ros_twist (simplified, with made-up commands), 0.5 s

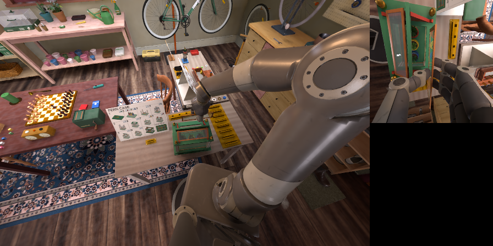R 468 223 302, 20 8 -98, 89 41 21, 0, tips 0 -12 175, 30 10 178, 0 9 178, -30 9 178. Base. Head 16 58. Camera 5 176 946, 50 15 -85, 28 -96 0

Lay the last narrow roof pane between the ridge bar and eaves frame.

twist: {linear: {x: -0.029, y: 0.067, z: -0.049}, angular: {x: 0.01, y: 0.00, z: -0.03}}
gripper: {position: 0.000}
thumb: {thumb_x: 0.000, thumb_y: 0.000, thumb_z: 0.000}
index: {index_x: 0.000, index_y: 0.000, index_z: 0.000}
middle: {middle_x: 0.000, middle_y: 0.000, middle_z: 0.000}
ring: {ring_x: 0.000, ring_y: 0.000, ring_z: 0.000}
cmd_vel: {linear: {x: 0.000, y: 0.000}, angular: {z: 0.000}}
head: {pan: 0.00, tilt: 0.00}
